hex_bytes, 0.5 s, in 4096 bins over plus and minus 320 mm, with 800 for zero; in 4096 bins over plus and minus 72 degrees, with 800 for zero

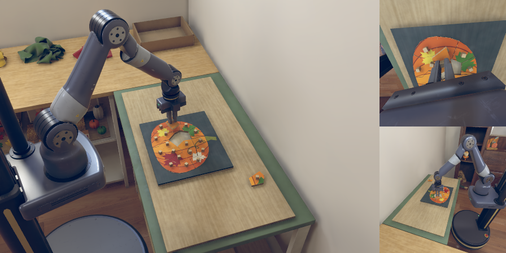R -77 1029 1170, 0 100 1, 86 0 51, 11. Base. Camera 1915, 0 67 74, 100 0 0

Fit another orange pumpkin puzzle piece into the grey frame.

6AE795894802808782FFF800800800
